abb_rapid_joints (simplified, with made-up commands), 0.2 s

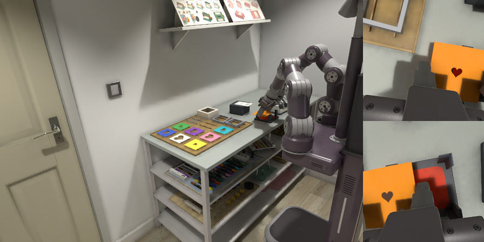R joints 11 -4 42 108 48 10 -60, 457 -237 857, 47 4 -88, 7 -100 -1, 0. L joints -48 19 30 82 -38 37 81, 446 -119 873, 47 3 -88, 6 -100 0, 0. Torso joints 574. Base. Camera -347 1185 1445, 72 -58 -37, -65 -75 -8
T_ROB_R: MoveAbsJ [10.8,-3.8,42.2,107.6,48.0,9.6,-60.4], v10, fine, tool0;
T_ROB_R: g_MoveTo 0.0;
T_ROB_L: MoveAbsJ [-48.2,19.0,30.5,82.0,-38.3,36.8,80.7], v10, fine, tool0;
T_ROB_L: g_MoveTo 0.0;
Set_torso [574.4];
Set_base [0.0,0.0,0.0];

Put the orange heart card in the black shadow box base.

T_ROB_R: MoveAbsJ [10.8,-4.3,43.4,107.0,48.6,9.5,-61.0], v30, fine, tool0;
